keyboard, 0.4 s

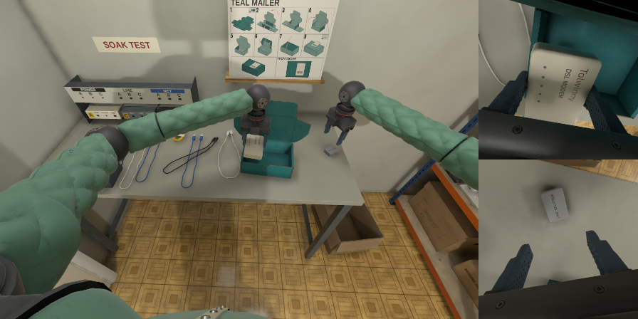R 408 622 688, 0 100 0, 38 0 -92, 72. L 61 610 634, -1 100 -6, 99 0 -15, 74. Base. Head 10 48. Camera 735, 0 75 66, 100 0 0

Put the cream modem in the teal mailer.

L> d22 f2 x10
